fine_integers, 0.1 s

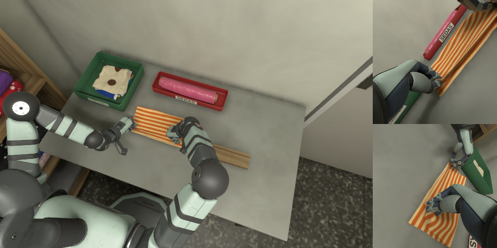R 477 -122 31, -3 -21 -98, 9 97 -21, 0, tips 13 33 106, 20 42 105, 3 43 108, -11 38 103. L 471 94 24, 28 -4 -96, -95 14 -29, 0, tips 12 -38 103, 19 -45 105, 4 -45 105, -11 -41 102. Base. Camera 177 -282 957, 39 15 -91, 34 -94 -1
47680,-12250,3090,-1481,-31029,3277,0,1278,3286,10606,1970,4164,10534,330,4279,10754,-1103,3789,10253,47124,9378,2434,-19149,22244,-3269,0,1162,-3762,10266,1877,-4463,10496,354,-4535,10451,-1082,-4087,10248,0,0,0

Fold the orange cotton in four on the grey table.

47712,-12326,3363,-1475,-30751,4997,0,1344,5201,9934,1703,3194,10105,389,3471,10313,-1097,3767,10245,47130,9367,2433,-19146,22243,-3263,0,1437,-4919,9747,1690,-3655,10178,378,-4277,10329,-1082,-4080,10248,-4,-6,0
